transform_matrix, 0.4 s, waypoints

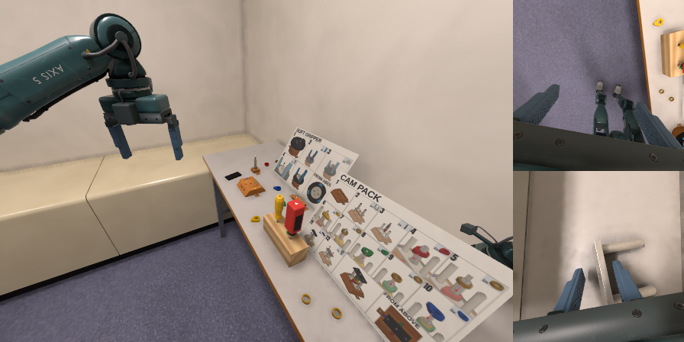R 490 -576 33, 33 28 -90, 67 -74 1, 42. L 485 255 418, 0 0 -100, 0 -100 0, 110. Base. Head 3 31. Camera 119 4 596, 86 4 -51, 5 -100 0
right matrix: 0.667 0.669 0.327 0.490 0.607 -0.743 0.282 -0.576 0.432 0.010 -0.902 0.033; gripper: 0.042
left matrix: 1.000 0.000 0.000 0.485 0.000 -1.000 0.000 0.255 0.000 0.000 -1.000 0.418; gripper: 0.110
base: 0.000 0.000 0.000
head: 0.046 0.537

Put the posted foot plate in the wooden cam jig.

right matrix: 0.667 0.669 0.327 0.489 0.607 -0.743 0.282 -0.576 0.432 0.011 -0.902 0.033; gripper: 0.002
left matrix: 1.000 0.001 0.000 0.485 0.001 -1.000 0.000 0.255 0.000 0.000 -1.000 0.418
